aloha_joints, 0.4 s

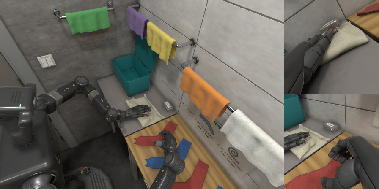R joints 69 41 -51 80 -77 59 -172, 589 -122 929, -24 64 -73, 89 45 11, 47, tips 15 16 124, 21 78 125, 4 78 125, -13 78 121, -28 80 109. L joints 78 41 -99 108 0 -63 104, 588 122 797, 47 -13 -87, -88 -7 -46, 30, tips 57 -103 75, 27 -144 97, 4 -153 102, -18 -145 97, -40 -123 85. Torso joints 215. Base. Camera 310 -476 1755, 30 61 -73, 90 -44 0
[1.362, 0.713, -1.722, 1.882, -0.001, -1.103, 1.819, 0.31, 0.057, -0.103, 0.075, 0.027, -0.144, 0.097, 0.004, -0.153, 0.102, -0.018, -0.145, 0.097, -0.040, -0.123, 0.085, 1.207, 0.714, -0.883, 1.392, -1.347, 1.030, -2.999, 0.49, 0.015, 0.016, 0.124, 0.021, 0.078, 0.125, 0.004, 0.078, 0.125, -0.013, 0.078, 0.121, -0.028, 0.080, 0.109, 0.215, 0.000, 0.000, 0.000]

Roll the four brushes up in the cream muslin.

[1.362, 0.702, -1.716, 1.848, 0.005, -1.080, 1.815, 0.31, 0.055, -0.104, 0.075, 0.027, -0.144, 0.097, 0.004, -0.153, 0.102, -0.018, -0.144, 0.098, -0.040, -0.123, 0.085, 1.208, 0.714, -0.883, 1.391, -1.347, 1.030, -2.999, 0.49, 0.015, 0.016, 0.124, 0.021, 0.078, 0.125, 0.004, 0.077, 0.125, -0.013, 0.078, 0.121, -0.027, 0.080, 0.109, 0.215, 0.000, 0.000, 0.000]
